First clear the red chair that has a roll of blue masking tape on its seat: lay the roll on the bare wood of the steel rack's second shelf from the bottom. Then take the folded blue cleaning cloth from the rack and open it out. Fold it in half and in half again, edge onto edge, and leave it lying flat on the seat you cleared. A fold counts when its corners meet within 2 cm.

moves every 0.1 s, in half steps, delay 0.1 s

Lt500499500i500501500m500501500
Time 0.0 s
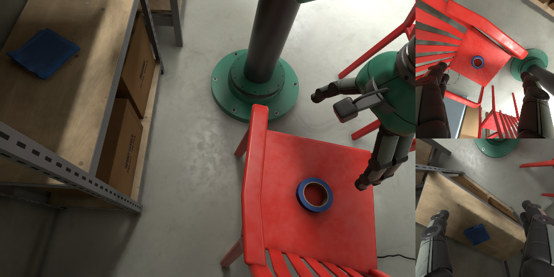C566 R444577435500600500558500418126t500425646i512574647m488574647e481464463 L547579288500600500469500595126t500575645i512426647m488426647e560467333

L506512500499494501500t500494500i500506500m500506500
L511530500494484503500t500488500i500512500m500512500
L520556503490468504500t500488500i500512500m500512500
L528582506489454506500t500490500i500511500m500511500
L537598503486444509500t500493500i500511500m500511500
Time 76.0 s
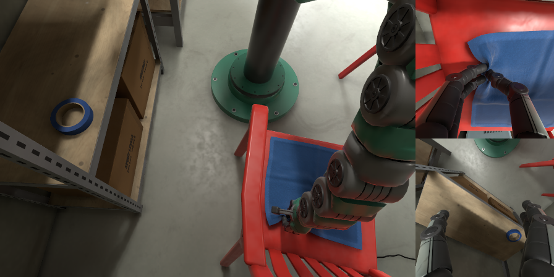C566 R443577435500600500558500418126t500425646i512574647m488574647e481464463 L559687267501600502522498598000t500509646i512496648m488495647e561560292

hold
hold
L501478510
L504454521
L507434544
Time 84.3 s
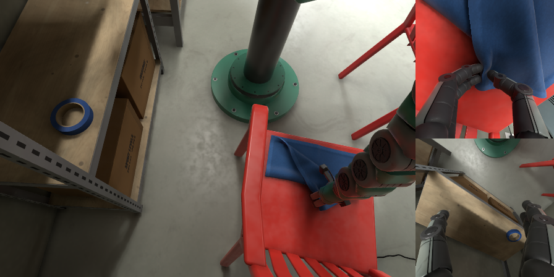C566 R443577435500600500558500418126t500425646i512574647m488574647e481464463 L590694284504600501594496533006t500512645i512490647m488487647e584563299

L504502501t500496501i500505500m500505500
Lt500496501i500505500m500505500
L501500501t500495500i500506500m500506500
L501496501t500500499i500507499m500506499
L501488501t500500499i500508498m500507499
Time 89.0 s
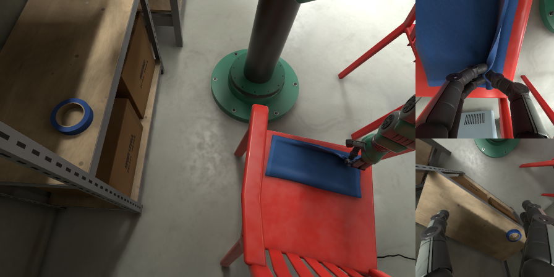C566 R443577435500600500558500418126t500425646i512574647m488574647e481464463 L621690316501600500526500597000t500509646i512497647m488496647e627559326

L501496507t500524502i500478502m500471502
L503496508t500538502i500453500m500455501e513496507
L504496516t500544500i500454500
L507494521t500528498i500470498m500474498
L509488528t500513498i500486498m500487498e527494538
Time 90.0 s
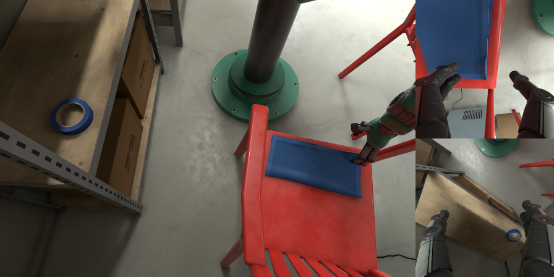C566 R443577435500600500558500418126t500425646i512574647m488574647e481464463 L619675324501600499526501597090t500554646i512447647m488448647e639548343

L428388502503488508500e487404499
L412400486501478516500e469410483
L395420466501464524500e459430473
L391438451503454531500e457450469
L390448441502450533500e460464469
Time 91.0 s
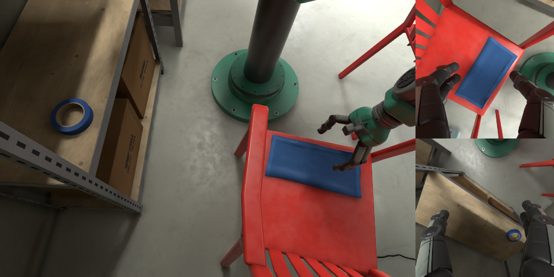C566 R443577435500600500558500418126t500425646i512574647m488574647e481464463 L578643308471595492474500597090t500554646i512447647m488448647e626524336

L496498499500496503500
hold
hold
L507506499499494499500t500496500i500502500m500502500
L514510497497490497500t500490500i500508500m500508500e487490479
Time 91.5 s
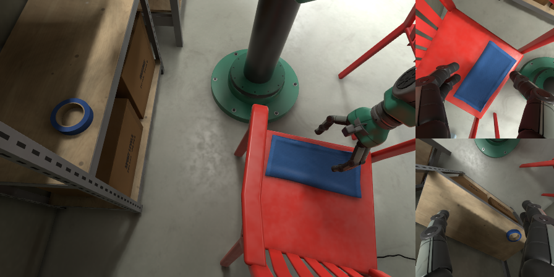C566 R443577435500600500558500418126t500425646i512574647m488574647e481464463 L577643307469595491471500596090t500554646i512447647m488448647e625523335

L521514496497486494500t500487500i500511500m500511500e474482466
L520514500497486494500t500491500i500511500m500511500e459478456
L514510503499488496500t500495500i500512500m500512500
L511510503499488499500t500497500i500512500m500512500e433480454
L516512499499486499500t500496500i500512500m500512500e436490465
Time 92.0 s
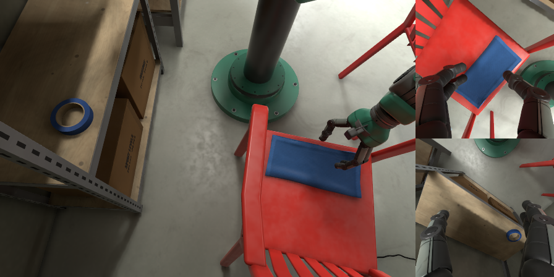C566 R443577435500600500558500418126t500425646i512574647m488574647e481464463 L582646308474596486460503592060t500541646i512464647m488464647e613518324

L518512499497486497500t500492500i500512500m500512500e450500476
L517512500497488497500t500488500i500505500m500505500e462504485
L517512500497488497500t500488500i500506500m500506500
L516512499497488497500t500498499i500503499m500503499
L516512501499488496500t500493498i500510498m500510498
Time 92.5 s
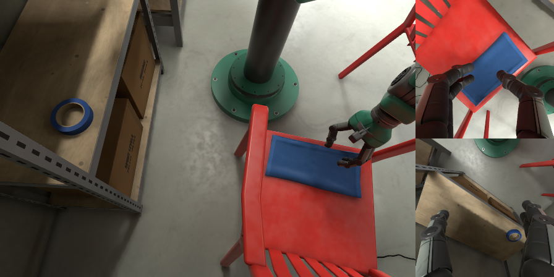C566 R443577435500600500558500418126t500425646i512574647m488574647e481464463 L586649307478596482451505587037t500529646i512474647m488474647e605519320

L516512501500488497500t500496500i500502500m500502500
L516510501500488497500t500492498i500504499m500504499e496510499
L523516500499484496500t500500501i500498501m500497501e499514499
L548534500500464494500t500500501
L575554498504444493500
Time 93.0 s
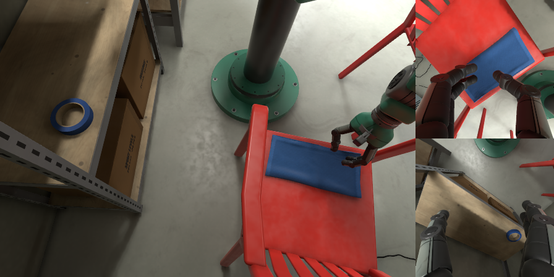C566 R443577435500600500558500418126t500425646i512574647m488574647e481464463 L593654307485596478436508577029t500525645i512478646m488478646e602523318

L591562497513434493500m500499500
L590564494521432496500
L586568490528436497500
L581572490533444498500
L568578488527464499500
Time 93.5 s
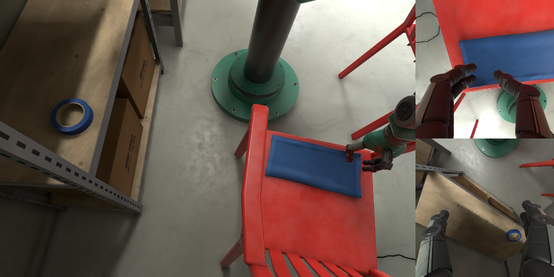C566 R443577435500600500558500418126t500425646i512574647m488574647e481464463 L613669306497599490407501537030t500524646i512478647m488477646e615535315

L555580487517480500500
L541580490
L532574490503498497500
L521564493
L510546496
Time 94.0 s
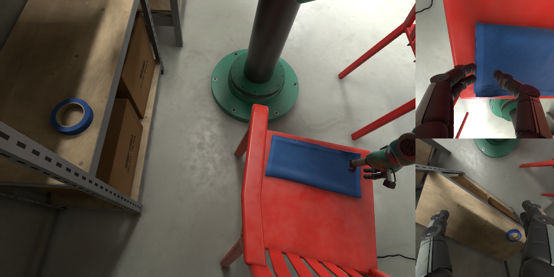C566 R443577435500600500558500418126t500425646i512574647m488574647e481464463 L624690304496600501403496524030t500524646i512477647m488477646e626558313

L506526497
hold
hold
Lt500499500i500501500
L499506501t500495500i500505500m500505500
L496506501
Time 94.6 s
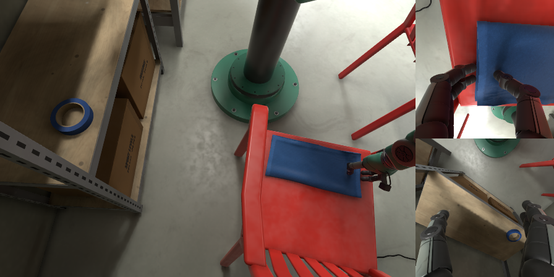C566 R443577435500600500558500418126t500425646i512574647m488574647e481464463 L625693304497600501403497525030t500524646i512478647m488477646e625561313

L493506501t500495500i500505500
L494506500t500501500i500505500m500505500
L496506501i500505500m500505500
L494506503i500505500m500505500
L493504501i500506500m500505500
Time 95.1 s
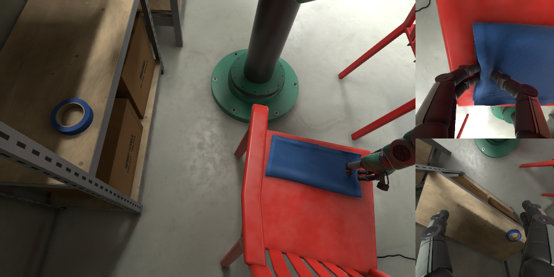C566 R443577435500600500558500418126t500425646i512574647m488574647e481464463 L624693304497600501403497525018t500520644i512485647m488484647e625561313

L493504501i500506500m500505500
L493504501i500506500m500505500
L493504501i500506500m500505500
L496504501i500506500m500505500
Li500506500m500506500
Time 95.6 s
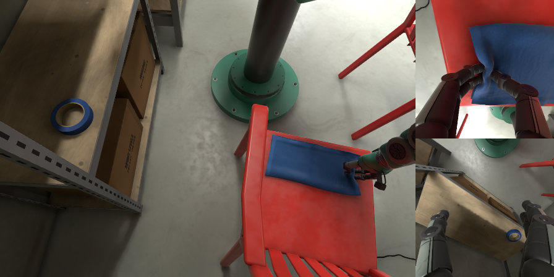C566 R443577435500600500558500418126t500425646i512574647m488574647e481464463 L622693305497600501403497525011t500519644i512492647m488490647e624561312

L500500500i500507499m500506499
L500496500m500506500
L497488500t500501501i500503499m500502499
L497480500t500491498i500508496m500507497
L496476499t500481493i500514492m500513493
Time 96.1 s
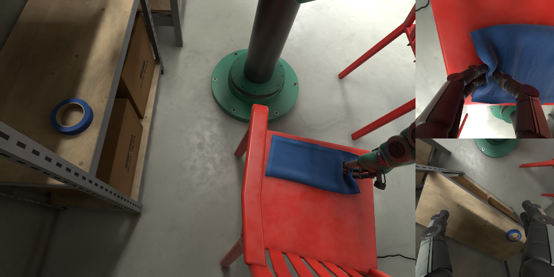C566 R443577435500600500558500418126t500425646i512574647m488574647e481464463 L621692305497600501403497525008t500522645i512498647m488497647e624558312

L494476503t500477490i500518490m500517491
L494482503t500478490i500518490
L496486501
hold
hold
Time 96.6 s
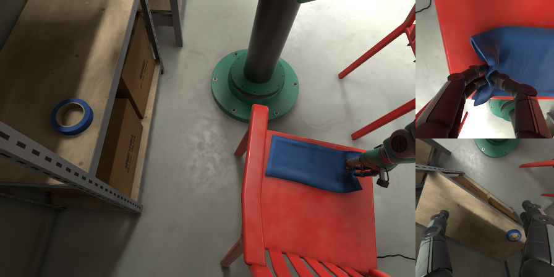C566 R443577435500600500558500418126t500425646i512574647m488574647e481464463 L620687305498600501403497525001t500518644i512500646m488500645e623554311

hold
hold
hold
hold
L490478501
L479456504
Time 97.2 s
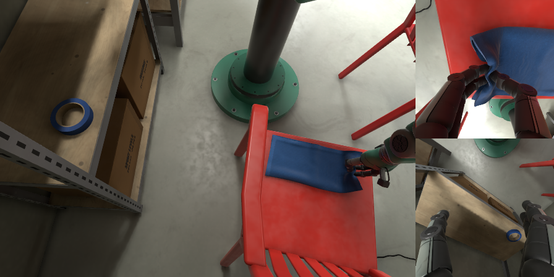C566 R443577435500600500558500418126t500425646i512574647m488574647e481464463 L620687305497600501403497525001t500518644i512500646m488500645e623554311

L459436510
L438432517
L418438523500500500500
L407454526
L398474529
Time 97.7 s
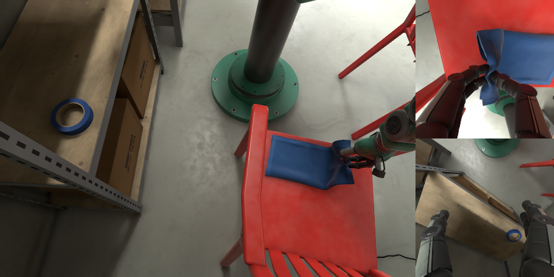C566 R443577435500600500558500418126t500425646i512574647m488574647e481464463 L603671310499600500403499525001t500518644i512500646m488500645e605538310

L395490526501500499500
L395510529
L397526524
L404544526e387548495
L414556524500502500500e393562497
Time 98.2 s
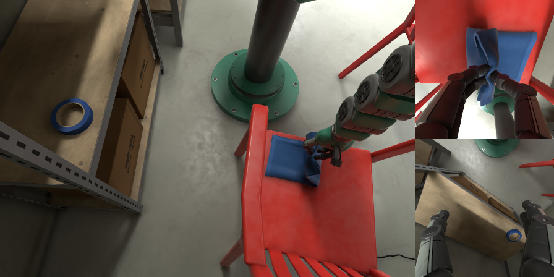C566 R443577435500600500558500418126t500425646i512574647m488574647e481464463 L580672316500600500403500525000t500518644i512500646m488500645e581539309

L432560517e417564499
L452558511
L469552509
L480544503
L492526503
